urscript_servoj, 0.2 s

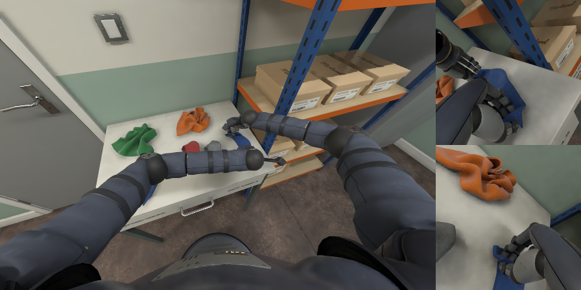R joints 69 31 -91 76 -130 42 -139, 656 -128 816, 1 1 -100, 95 33 1, 3, tips 15 37 125, 21 55 126, 4 55 125, -13 49 122, -28 51 110. L joints 58 -7 -92 81 21 -80 82, 472 -179 815, 3 -1 -100, -98 20 -3, 10, tips 15 -32 124, 21 -57 125, 4 -57 125, -13 -57 121, -28 -54 109. Torso joints 703. Base. Head -5 52. Camera 123 -6 1408, 61 -5 -79, -9 -100 0
servoj([1.2029, 0.5461, -1.5873, 1.3198, -2.2619, 0.7409, -2.4229]) # right
rq_move(246) # right
set_thumb([0.015, 0.037, 0.125]) # right
set_index([0.021, 0.055, 0.126]) # right
set_middle([0.004, 0.055, 0.125]) # right
set_ring([-0.013, 0.049, 0.122]) # right
set_little([-0.028, 0.051, 0.110]) # right
servoj([1.0197, -0.1151, -1.6069, 1.4190, 0.3592, -1.3969, 1.4396]) # left
rq_move(227) # left
set_thumb([0.015, -0.032, 0.124]) # left
set_index([0.021, -0.057, 0.125]) # left
set_middle([0.004, -0.057, 0.125]) # left
set_ring([-0.013, -0.057, 0.121]) # left
set_little([-0.028, -0.054, 0.109]) # left
set_torso([0.703])
set_base([0.000, 0.000, 0.0000])
set_head([-0.0876, 0.9069])

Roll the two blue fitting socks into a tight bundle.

servoj([1.1976, 0.5497, -1.5897, 1.3207, -2.2633, 0.7387, -2.4215]) # right
rq_move(255) # right
set_thumb([0.015, 0.042, 0.125]) # right
set_index([0.021, 0.049, 0.125]) # right
set_middle([0.004, 0.050, 0.125]) # right
set_ring([-0.013, 0.047, 0.122]) # right
set_little([-0.028, 0.049, 0.109]) # right
servoj([1.0188, -0.1174, -1.6074, 1.4028, 0.3602, -1.3870, 1.4339]) # left
rq_move(250) # left
set_thumb([0.015, -0.037, 0.124]) # left
set_index([0.021, -0.052, 0.125]) # left
set_middle([0.004, -0.053, 0.125]) # left
set_ring([-0.013, -0.052, 0.121]) # left
set_little([-0.028, -0.049, 0.109]) # left
set_base([0.000, 0.000, -0.0005])
set_head([-0.0860, 0.9070])
